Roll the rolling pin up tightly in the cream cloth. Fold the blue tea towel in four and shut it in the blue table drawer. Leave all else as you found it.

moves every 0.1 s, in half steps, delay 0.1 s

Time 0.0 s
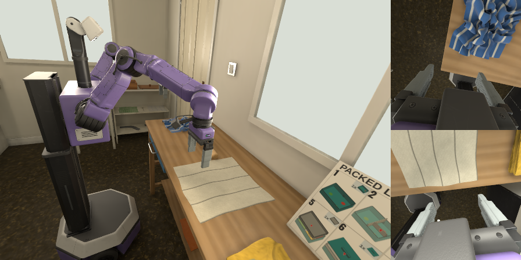C524 R506589387500600500546500411094e437516431 L441589587500600500546500411094e361516570

hold
B500500497
B500500488
B500500476
R499500496 B500500464
L502498496 B500500453
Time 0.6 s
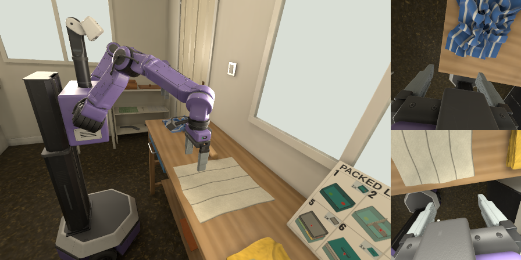C524 R502589380500600500542500409094e436516428 L446589583500600500542500409094e364516570

B500500443
R498500497 L502500496 B500500435
B500500429
B500500424
R499500498 B500500421
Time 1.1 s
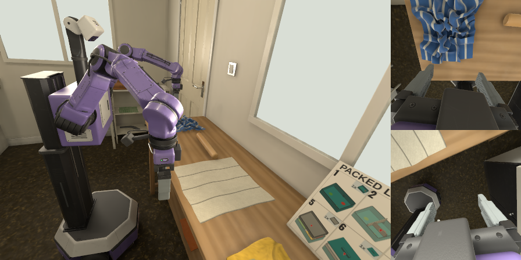C524 R477589347500600500520500402094e424516411 L469589558500600500520500402094e385516564

R499500498 B500500420
L500498500 B500500421
B500500424
B500500429
B500500436
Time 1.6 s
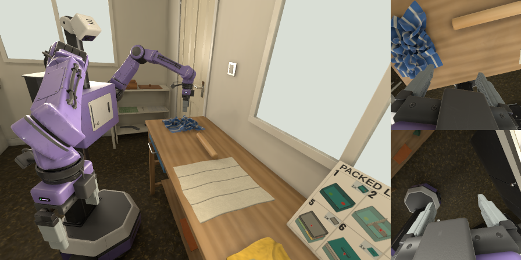C524 R437589316500600500491500400094e404516392 L489589520500600500491500400094e410516550

B500500443
L500500503 B500500453
R502500503 B500500463
B500500475
L500500503 B500500487
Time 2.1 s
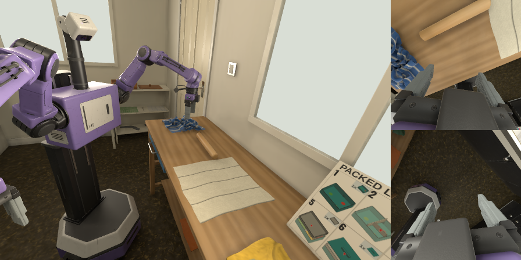C524 R407589303500600500474500404094e387516383 L496589494500600500473500404094e425516537

R504498502 L499500506 B504500497
B513500502
B526500503
B539500504
B550500505
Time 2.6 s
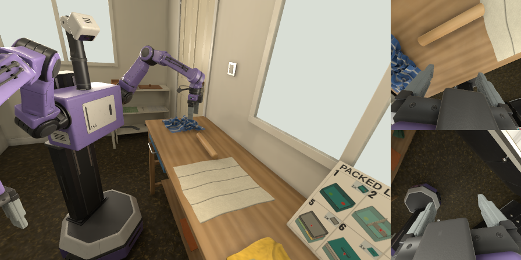C524 R413588301501600500473500404094e391516380 L502588492501600500472500404094e431516534

B558500506
B562500506
B564500506
B563501506
B559501506
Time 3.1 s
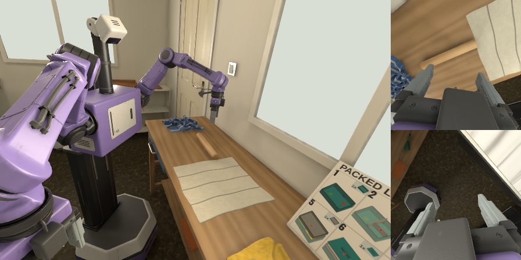C524 R447589293500600500474500403094e422516373 L533589486500600500474500403094e459516528

B552500504
B542500501
B531500502
B518500502
hold
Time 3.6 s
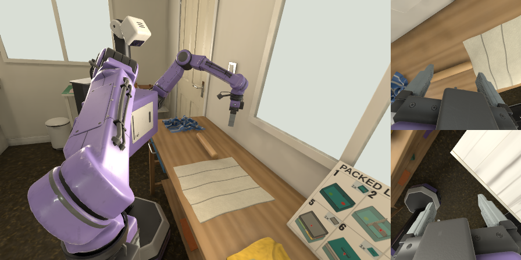C524 R472589288500600500476500403094e448516367 L555589482500600500476500403094e482516522

hold
hold
hold
hold
hold
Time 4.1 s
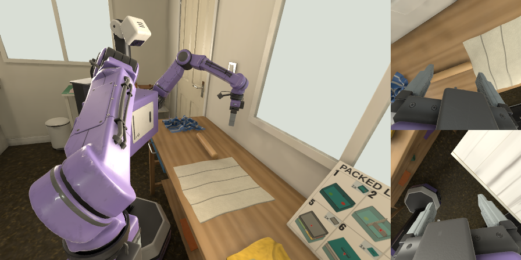C524 R472589288500600500476500403094e449516367 L555589482500600500476500403094e484516522

hold
hold
R521510539500492500494 L482520509500516500500
R545520579500484500489 L465542517500532500496
R564526612500478500500 L452560526500544500500
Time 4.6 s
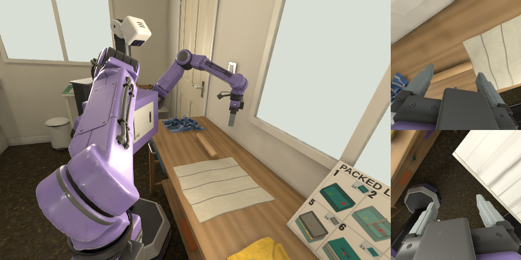C524 R474590290500600500478500403083e449516368 L554590482500600500472500404093e484516523

R567526626500474500494e518490590 L447564532500548500500
R568528627500474500500e518496590 L445566531500550500500
R569532624500474500495e516500587 L443564528500550500496
R569534624501474502500e509502582 L444566527500550500500
R569532624503474500494 L444566529500548500500
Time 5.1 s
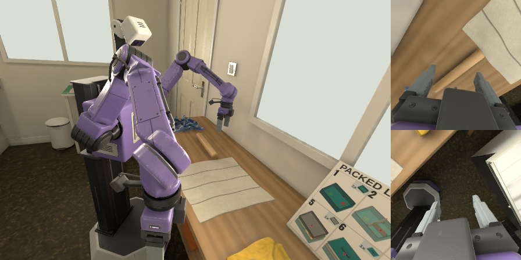C524 R488596315500600499495499400072e453514385 L543604488500600500441500419086e481517534

R567530626503474500500e489496557 L444566529500548500500
R569530624502474499495e477488536 L444564529500550500496
R569532624500474500500e470482517 L444564527501550502500
R569532624502474499494e470482498 L444566527501550502500e497536554
R570530626502474499500e478486492 L444566527501548502500
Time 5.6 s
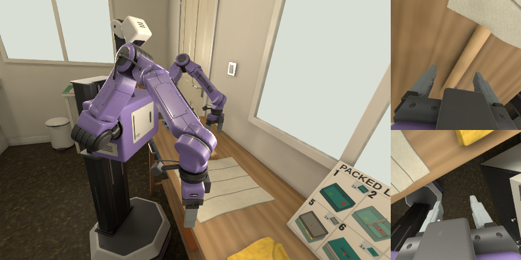C524 R502602341500600499513499401055e451513397 L532617494500600500417500444082e479522545

R568528620502476499500e490494490 L447562527498546501500
R549518587502482499500e498498494 L461544518500534500500
R527510547e501500494 L478524510500518500497
Re499498496 L491508502500508500497
hold
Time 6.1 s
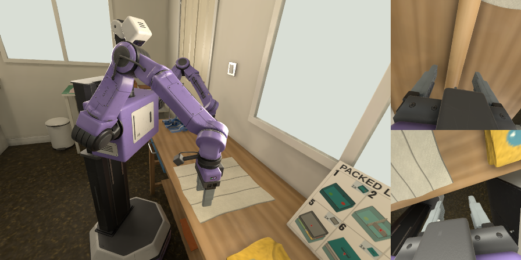C524 R512607359500600500526500404055e449511396 L524627498500600500406500466079e478528553

R500500500 L499500498500500500500
hold
hold
hold
hold
R523510538500492500494e505502496 L503526498500500500490
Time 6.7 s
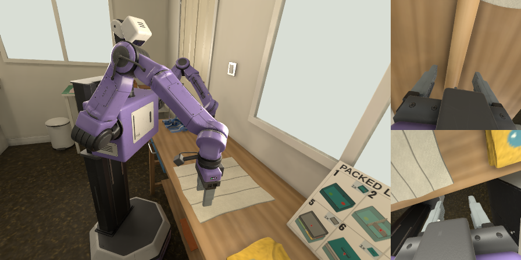C524 R513607359500600500526500404055e449511395 L524627498500600500406500466079e478528553

R545520579500484500489e515508496 L505554496500502500487
R565528610500478500500e525516496 L505570496
R568530614500476500500e532520498 L503568498500500500496
R550522585e526516500 L502548499500500500500
L499528498
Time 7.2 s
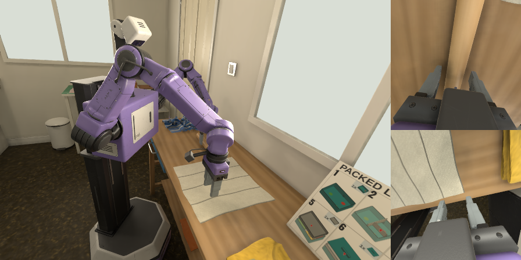C524 R521611373500600500536500407044e452513395 L525636498500600500406500467062e484531551

hold
R501500504
hold
L500502500500500500460
L500502500500500500460
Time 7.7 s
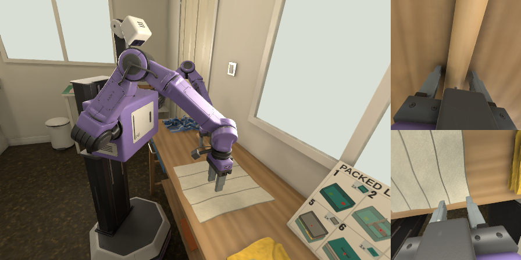C524 R524612379500600500540500408044e454514395 L525640497500600500406500467062e486532550

L500500500500500500460
L500500500500500500490
L500500500500500500490
L500500500500500500490
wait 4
L500468497500498500500
L500442490500492500500
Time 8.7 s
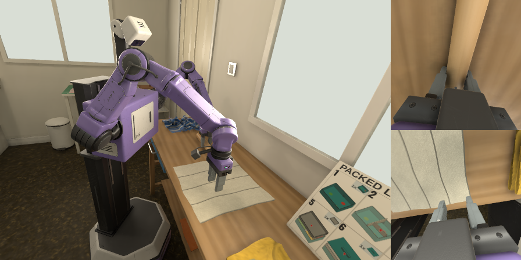C524 R524612379500600500540500408044e454514395 L525640497500600500406500467039e486532550

L503440472500480500500
L504458453500468500500
L505482439500458500500e520472438
L508494433500454500500e526476430
L508498430500452500500e527480428
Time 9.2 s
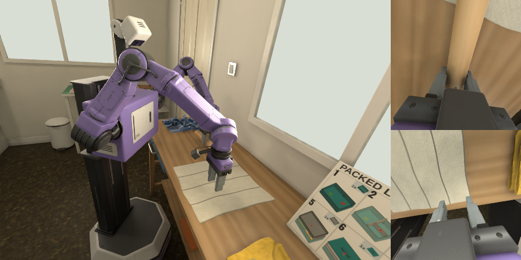C524 R524612379500600500540500408044e454514395 L525632490500600500413500450039e485526545

L508498430499450498500
L507498428499450498500
L507500428499450498500
L508500430499450498500
L508500430500450500500
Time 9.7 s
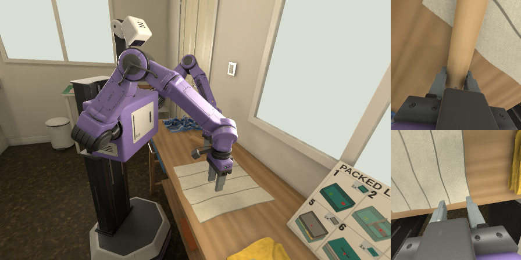C524 R524612379500600500540500408044e454514395 L527632476500600500436500423039e489522529

L508498430500452500500
L508498430500452500500
L506500431499452498500e508500433
L505500429499450498500e504502435
L505500429499450498500e503504433
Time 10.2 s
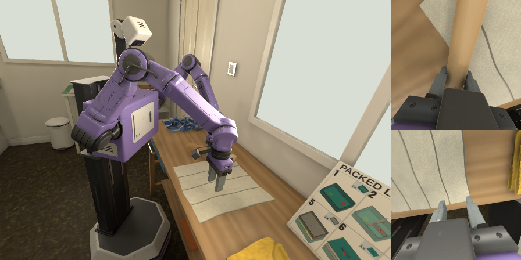C524 R524612379500600500540500408044e454514395 L529632462500600501467501406039e491520512

L508498430499450498500e499506432
L508498430499452498500e496506431
L508500430498452501500
L508500430498452501500
L508500430499450498500
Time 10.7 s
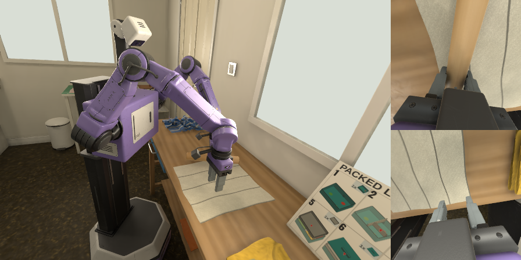C524 R524612379500600500540500408044e454514395 L530632447500600500502500400039e491522498

L506500431499450498500
L505500432499452498500
L505508442499460498500
L505520455500470500500
L503534472500482500500
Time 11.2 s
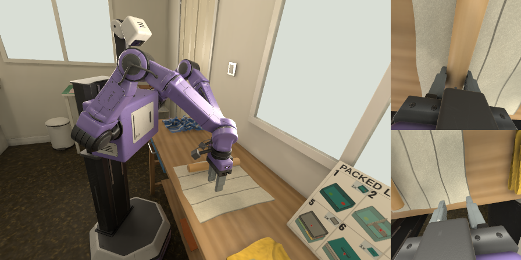C524 R524612379500600500540500408044e454514395 L531633434500600500534500406039e490525485

L502542486500490500500
L499534496
L500518500
hold
hold
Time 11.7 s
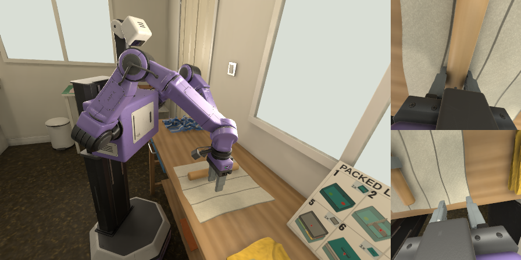C524 R524612379500600500540500408044e454514395 L532640431500600500540500408039e491529480

hold
L500500500500500500520
hold
hold
hold
R492502519e492496499 L500480503
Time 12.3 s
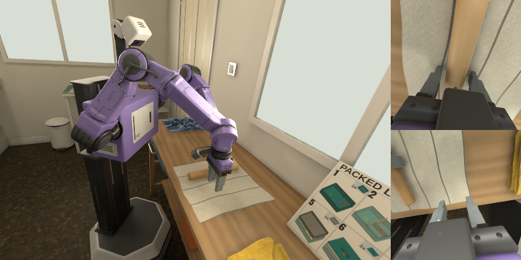C524 R524612379500600500540500408044e454514395 L532640431500600500540500408059e491530480

R478508556e479488496 L501446507
R463512591e471482502 L507428525499500498496
R452514613e470480504 L515438554
R450516620e474482500 L527462581500500500493
R452518623500498500500e478488502 L533482602
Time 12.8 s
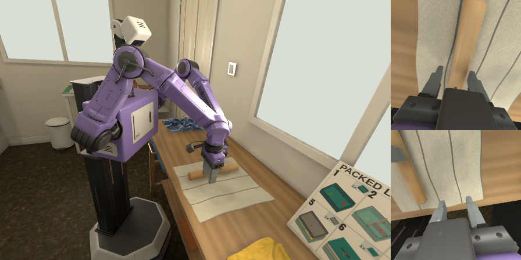C524 R519614393500600500540500408044e450512395 L533630436501600500540499408051e489524485

R454518621e486492501 L539492610501500502496
R451518621e492496499 L539496612
R450518620e502500496 L535496608500500500497
R450522620e508506504 L531498596
R453528617e517512509 L523500574
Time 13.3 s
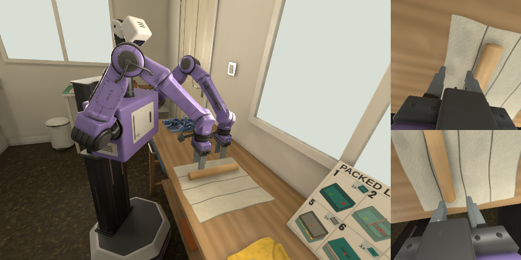C524 R509618418500600499540499408044e447510396 L541628458500600500540499408044e490521499

R454536616e528518513 L516500552
R453542614e538526516 L508500529
R453548614e545532518 L506498513
R460540594e539530517
R476526560e527520512
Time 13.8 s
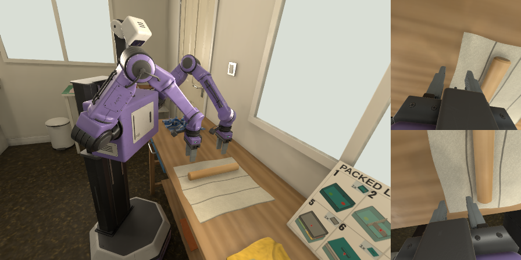C524 R500626441500600499540499408044e453514399 L543628467500600500540500408044e491520505

Re514510504 L500500500
hold
hold
hold
R498528501497500500500e518516503 L502528493497500500500
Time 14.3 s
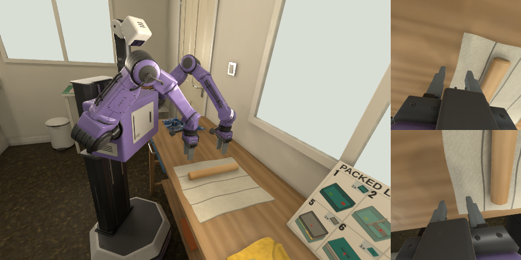C524 R498628447500600500540500408044e456517401 L544628467500600500540500408044e491520505

R497554502496500498500e535530508 L504554489496500498500
R498566504496500498500e543538506 L504566489496500498500
R500560503e541538500 L504562492
R500552500499500498500e536534497 L500552497
R499544498e528530500 L499544498
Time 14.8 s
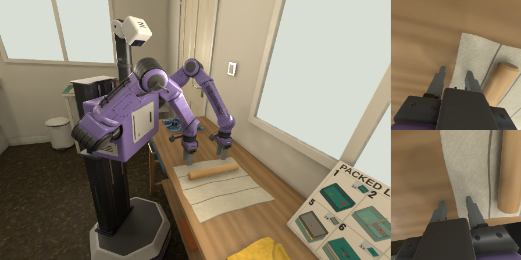C524 R498638447501600498540498408044e462522401 L544638465501600498540498408044e495524503

R502530496 L501530494
R504516492 L504518492
R506512488 L506512488
R508512484498500501489 L508512484498500501488
R509512480 L508512481
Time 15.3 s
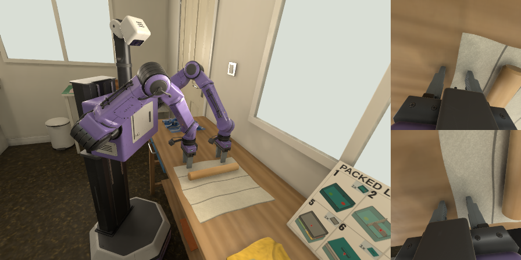C524 R497642447501600498540498408042e466525400 L544642465501600498540498408042e497527501

R511512478498500501486 L509512480500498500487
R511512478 L509512480
R508512484500500500490 L508512484500500500490
R507512487 L507512489
R505512491500500500495 L505512493500500500495
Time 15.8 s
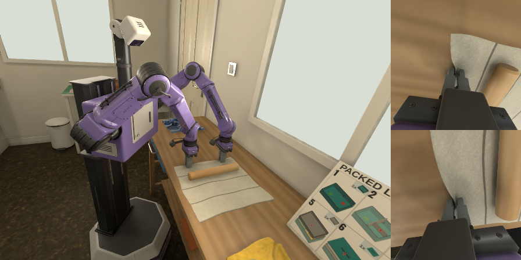C524 R499642443502600498540497408010e466525399 L546641461502600498540497408010e498528499

R504512489498500501495 L505512493500500500495
R504512492 L505512493
R504512492
L503512495
R503512495501500502490 L503512495501500502490
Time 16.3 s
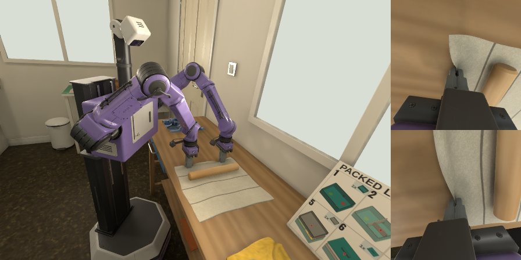C524 R499642443502600497540497408004e466525398 L546641460502600497540497408004e498529499

hold
hold
hold
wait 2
R506482485 L507484489501500502500
R510454477501500502500 L509454480
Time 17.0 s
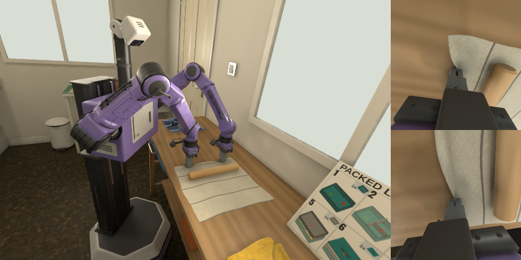C524 R499642443501600498540498408002e466525397 L546641460501600498540497408002e498529499

R515428468504500502500 L515428468504500502500e483480498
R514418460 L514416460
R520426448 L520426448
R527440438 L527442438
R535462426e486496432 L534462424
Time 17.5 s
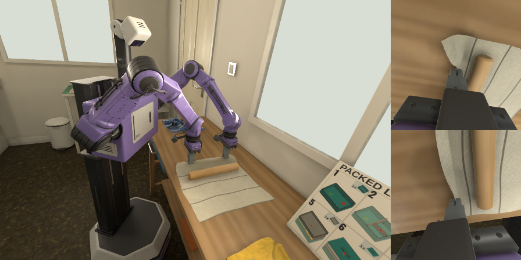C524 R502630436501600500540500408002e461520387 L549629454501600500540499408002e496526497

R536480420 L538480419
R536498417 L535498416
R535512418500500500500 L533512420
R531526427 L531526427
R529534433 L529534433
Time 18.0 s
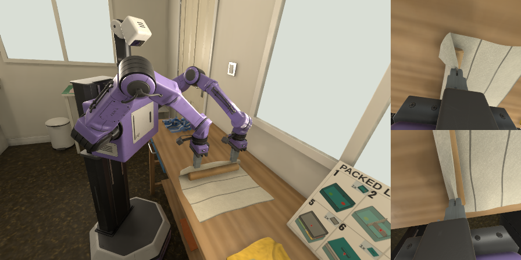C524 R509625420500600500540500408002e459520375 L556625438500600500540500408002e499534487

R525540442 L525540442
R523544448 L522544447
R519544457 L519546457
R515546465 L515546465
R512546473 L512546473
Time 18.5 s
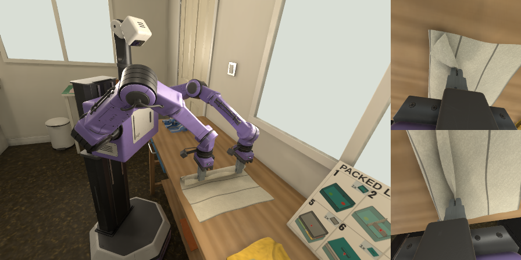C524 R514633408500600500540500408002e462525369 L561633426500600500540500408002e502548478

R508544481 L509544480
R506530488 L506532485
R505516491500500500512 L504516489500500500512
R504502492 L505502491
R503496490 L503496490
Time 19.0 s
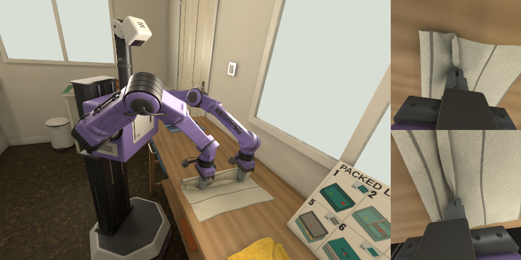C524 R516641404500600500540500408006e465529369 L563641422500600500540500408015e503557474

R502496493 L502496493
hold
hold
hold
hold
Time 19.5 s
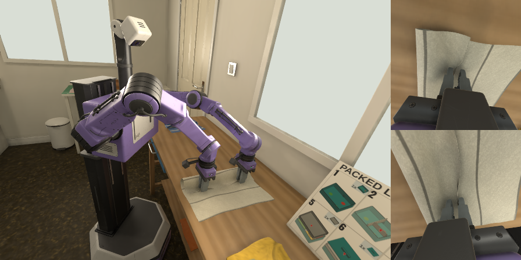C524 R517640403500600500540500408014e465529368 L563640421500600500540500408014e503559473

hold
hold
R500456500e482486487 L500456500
R502418503500496500505e465472482 L498416507500500500504
R508408519500488500500e468472489 L488398530
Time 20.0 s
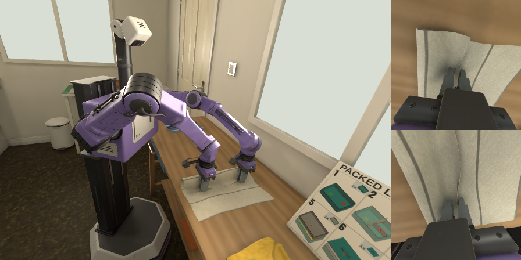C524 R517639403500600500540500408014e464529367 L563639421500600500540500408014e503558473

R513428538500478500506 L472410561500500500505
R520460561500466500500 L458434592500500500500
R527484576500458500506 L450452614501500502505e470380591
R528498583500454500500 L445462626
R526502584500452500506 L440466630501500502505
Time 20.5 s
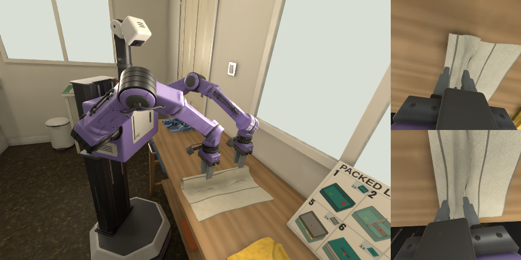C524 R520626411500600500555500416031e463526368 L558622433501600500540500408028e499536484

R525504585500452500500 L440466630
R526504587500452500506 L440468633501500502505
R527506586502454499500e539540543 L441468631
R527510581502456499503 L445470626
R522526567502462499500 L453476604
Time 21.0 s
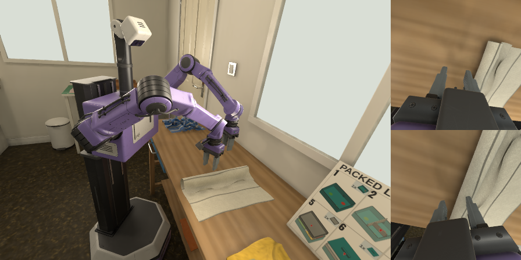C524 R525627428500600500579500439043e471533378 L547615459501600500540499408038e489519504

R517546547502472499500 L463482578
R513566520500482500500 L476490547
R512570498 Le492496525
R514540479 L496498508501500502500
R515502465
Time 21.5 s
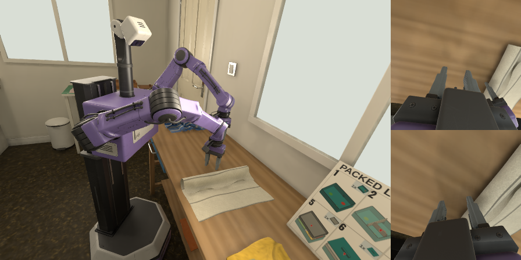C524 R529636437499600500590500456046e477542384 L540612474501600500540500408038e481513515

R521474453
R522466444
R527470435e491498456 L500500500
R531478429
R534488424
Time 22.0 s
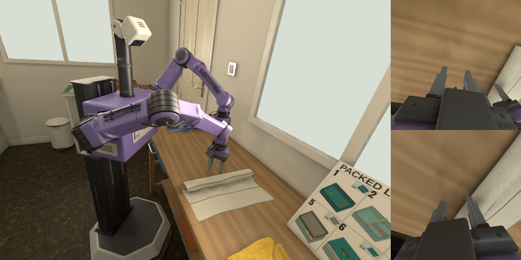C524 R533633428500600500590500456046e476541378 L540612474500600500540500408038e482513516

R536496420500500500500
R536502417
R536504417
R536504417
R536504417
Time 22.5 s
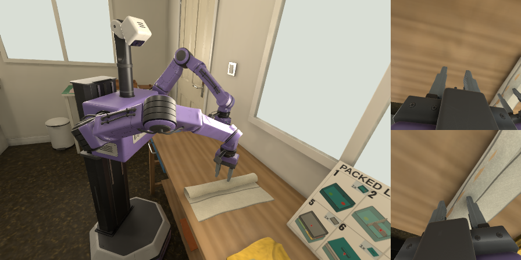C524 R540631412500600500590500456046e475543370 L540612474500600500540500408038e482513516

R536504417
R536502417e501528469
R533504417
R534500421
R525486442
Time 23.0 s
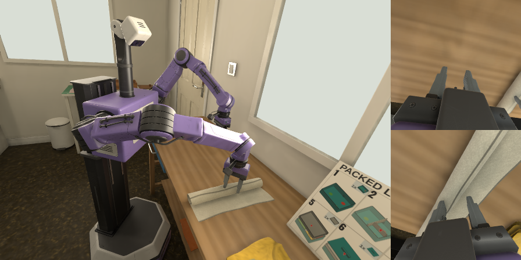C524 R547631395500600500590500456046e475548364 L540612475500600500540500408038e482513516

R513470469
R501460502
R488458527
R477468554
R470478568
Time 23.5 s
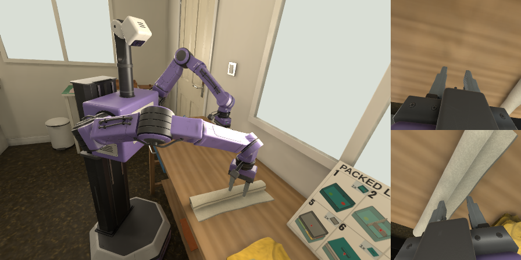C524 R550626389500600500590500456046e474547363 L540612474500600500540500408038e482513516

R475488556
R485494532
hold
hold
hold
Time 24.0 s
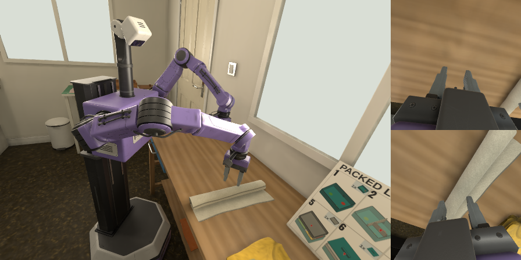C524 R546623399500600500590500456046e473543365 L540612475500600500540500408038e482513516

hold
R483514539
R470530568e508500519
R470548565
R485556532
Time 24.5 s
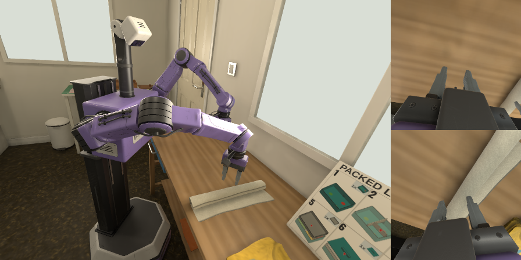C524 R544625403500600500590500456046e474543367 L540612474500600500540500408038e482513516

R504540489
R519520457
R527500438
R529500428
R533504425
